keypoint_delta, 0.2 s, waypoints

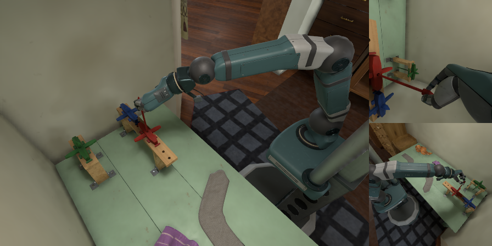R -145 492 481, -65 58 50, -61 0 -79, 4, tips 15 32 124, 16 58 125, 7 45 62. Base. Camera 854, 0 78 62, 100 0 0

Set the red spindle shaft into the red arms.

R501507500497499496502499503t501510497i502490496m500500500
